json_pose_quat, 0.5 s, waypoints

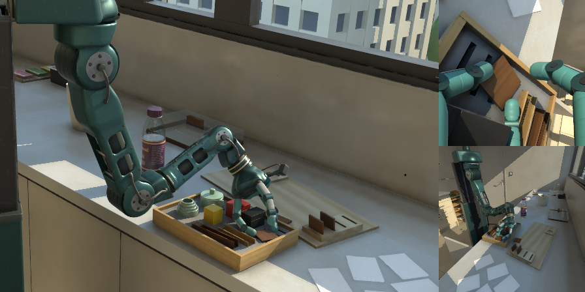R 499 -44 929, 8 -79 -60, -84 -38 39, 49, tips 0 -32 152, 27 16 152, -29 17 152. Base. Camera -145 -1353 1663, 34 87 -35, 94 -34 7
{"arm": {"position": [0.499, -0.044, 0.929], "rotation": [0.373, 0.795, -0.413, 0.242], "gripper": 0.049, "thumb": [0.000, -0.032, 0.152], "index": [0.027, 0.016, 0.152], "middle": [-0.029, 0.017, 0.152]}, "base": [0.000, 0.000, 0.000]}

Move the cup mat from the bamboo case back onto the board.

{"arm": {"gripper": 0.040, "thumb": [0.000, -0.030, 0.152], "index": [0.020, 0.012, 0.152], "middle": [-0.027, 0.016, 0.153]}}
